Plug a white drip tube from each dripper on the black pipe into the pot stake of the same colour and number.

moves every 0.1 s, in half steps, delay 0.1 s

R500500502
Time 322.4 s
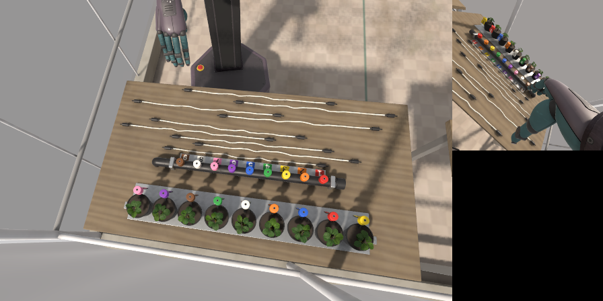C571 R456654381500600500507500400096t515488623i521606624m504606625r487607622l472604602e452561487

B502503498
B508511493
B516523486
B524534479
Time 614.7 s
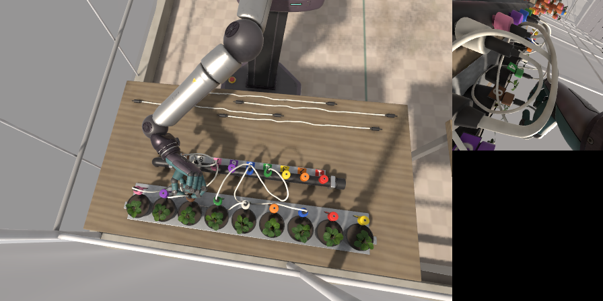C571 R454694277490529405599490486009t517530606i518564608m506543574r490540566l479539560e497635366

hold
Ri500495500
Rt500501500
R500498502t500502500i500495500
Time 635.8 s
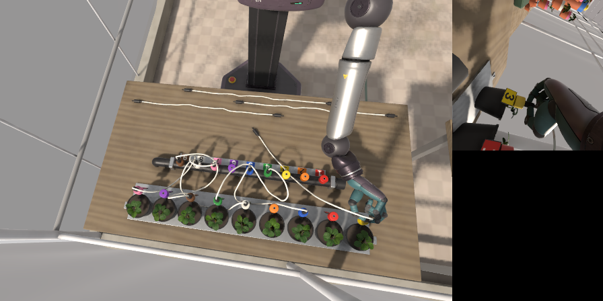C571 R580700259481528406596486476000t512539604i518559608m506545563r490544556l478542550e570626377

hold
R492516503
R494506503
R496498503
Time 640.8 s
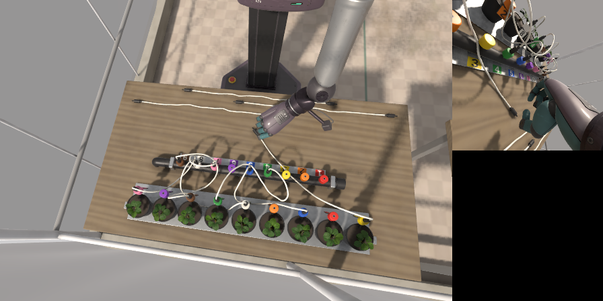C571 R512713340472592527422495438009t517530606i518565608m506544574r490541566l479539559e555585380

R470536527503516491500
R484522517
hold
R497502505
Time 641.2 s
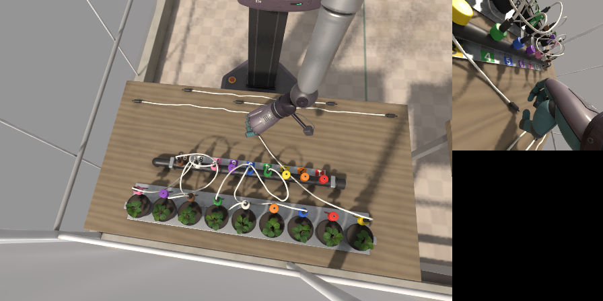C571 R507719344480593531416500445009t517530606i518565608m506544574r490541566l479539559e552588377

hold
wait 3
R500514502
R500530500500502500500
R500540500
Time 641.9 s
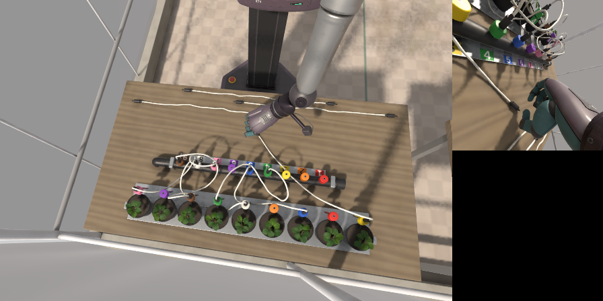C571 R507720344480593531416500445009t517530606i518565608m506544574r490541566l479539559e553590376

R500540500500502502500
R500534500
R500530502
R498524502e507526493
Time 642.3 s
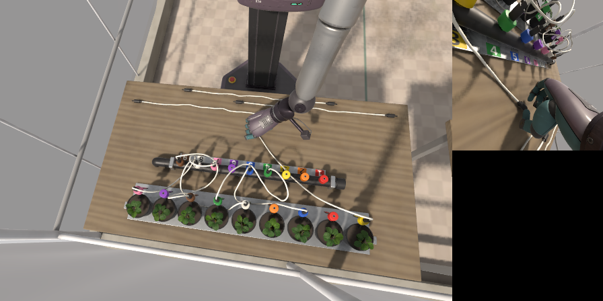C571 R507727343479593532416500446009t517530606i518565608m506544574r490541566l479539559e553596374

R498520502e507522495
Re506514497
R500506500
hold
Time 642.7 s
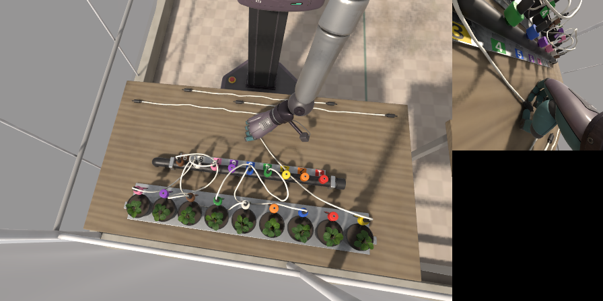C571 R507730344479593531416499446009t517530606i518564607m506544574r490541566l479539559e554599373

Ri500500501
Rt501505500i500496501
hold
hold
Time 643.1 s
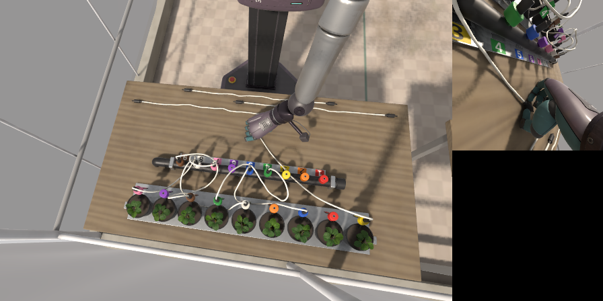C571 R507730343479593531416499446005t517533606i518562607m506544574r490541566l479539559e554599373

R501504504i500496501
Ri500496501
Rt500501501
Rt501503498i501496498
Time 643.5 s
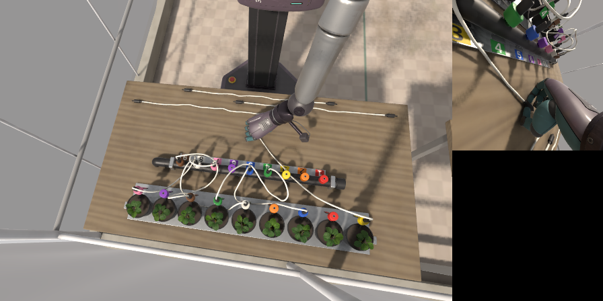C571 R507730343479593531416499446002t518534606i518560607m506544574r490541566l479539559e554599373

Rt502515491i503485491m500500497r500500498l500500498
Rt504525482i506477483r500500497
Rt504527481i506475481m500500497l501500497
Rt504528480i506474480m500500497r500500497
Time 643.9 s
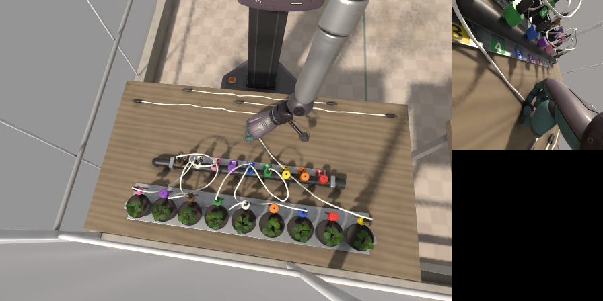C571 R507730343479593531416499446000t519538604i518559606m507544571r490540563l479539557e554599373

Rt503526482m500500497r500500497l501500498
Rt503525482i506473480m500500497l500500498
Rm500500497r500500497l500500498
hold
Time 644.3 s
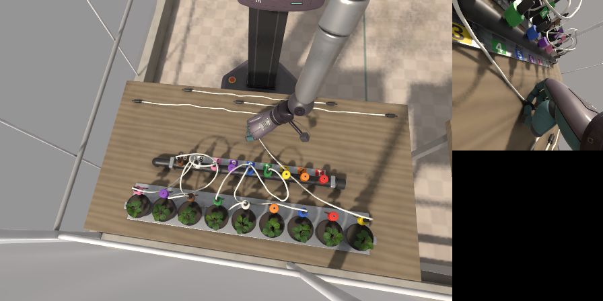C571 R507730343479593531416499446000t518539604i519559606m507544567r490540560l479539554e554599373

Rm500500497r500501497l500501498
hold
hold
Rm500501498r500501498l500501499e476498492
Re457492486
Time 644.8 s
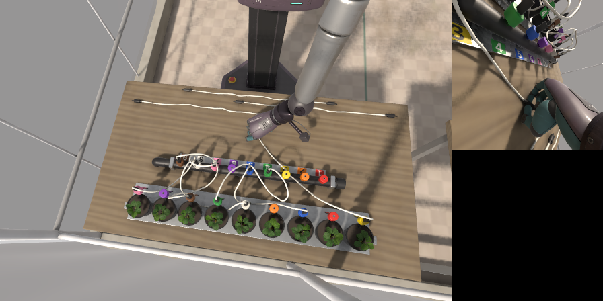C571 R507730343479593531416499446000t518539604i519559606m507544564r490541557l479541552e554599373

R501504504502500498500e438490481
R501502504r499501499l500501499e434490482
R500492502e448486490
R500480502
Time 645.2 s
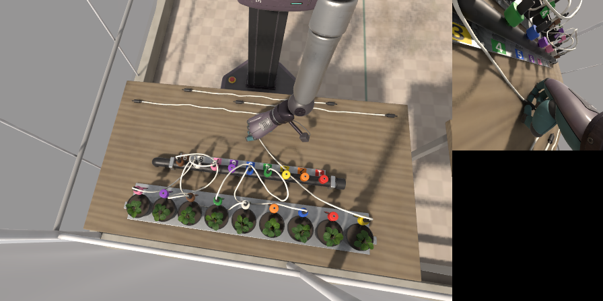C571 R507730343480593532416500446000t518539604i519559607m507545563r490542556l478542551e544596370

R502468498t504523483i506473479r500501500
R503460493498500500500t503520487i505476483m500501498r500501499l500500499
R504460489491502497500t502516490i504479486r500501498l500501498
R508460487481506493500t502512493i504483489m500501498r500501498
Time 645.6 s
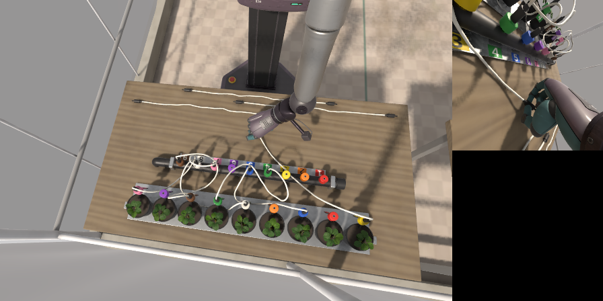C571 R508723342481594529415499447000t518538605i519559607m507546561r490543555l478543549e542591372

R515448477464510489500t501510495i502486492r500501499
R521434466451512485500i503486492m500500501r500500501l500499501
R527420455441514483500e559442553
R528412449434516480500
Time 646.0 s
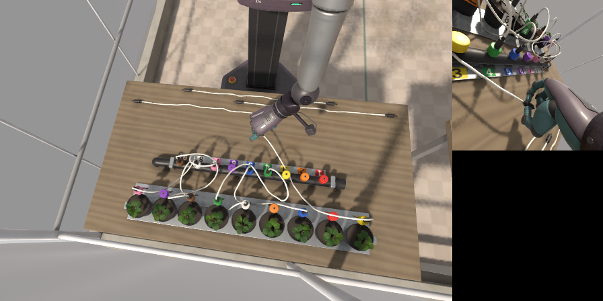C571 R511714336489599507412493453000t517537605i519558607m507546562r490543555l477542550e547582379

R532410446432518480500
R532412446432518478500
R532420448432518480500
R529430451432518478500
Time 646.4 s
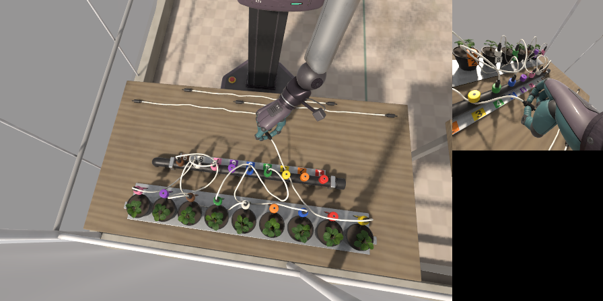C571 R518699324499595468407488466000t517537605i518558607m507546562r490543555l477542550e560576389

R527442455430518479500
R525454455430518479500t503515492i504484489m500499501l501500501
R532472448430518479500t504518489i505481486
R539488437430518479500t503514492i504484489l501500500
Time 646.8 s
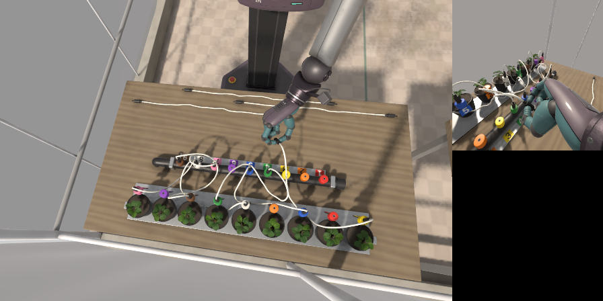C571 R523690315504574433402488481000t518537605i518558607m507545563r490543555l478542551e567579391

R539522437430518479500t502511494i503486491m500500499
R534556444432518480500
R525576454440514481500t502513493i503485490
R517578457451512485500
